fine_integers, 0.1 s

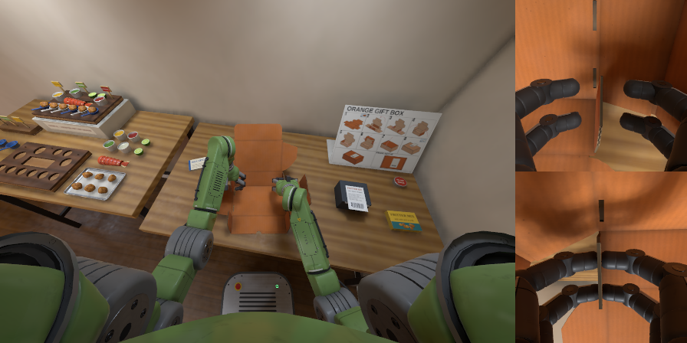R 529 -120 917, 70 0 -71, 0 100 0, 0, tips 18 -8 129, 18 6 130, -18 6 131, -18 -8 131. L 501 120 927, 0 0 -100, 0 100 0, 38, tips 18 27 131, 18 -27 131, -18 -27 131, -18 27 131. Base. Head 0 54. Camera 105 0 1601, 58 0 -81, 0 -100 0
52901,-12026,91734,-43,23662,17,0,1844,-760,12940,1842,640,12975,-1842,615,13089,-1842,-786,13092,50139,11951,92748,70,-31399,20,3771,1846,2686,13068,1842,-2684,13068,-1842,-2689,13085,-1842,2696,13085,0,0,0,-13,9501

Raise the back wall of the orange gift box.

52930,-12037,91668,-64,23581,0,0,1844,645,12017,1842,-1775,11029,-1842,-1864,10964,-1842,1816,10992,50128,11950,92758,70,-31391,21,2303,1846,1818,13260,1842,-2089,13355,-1842,-2095,13372,-1842,2111,13375,-9,-2,1,-9,9499
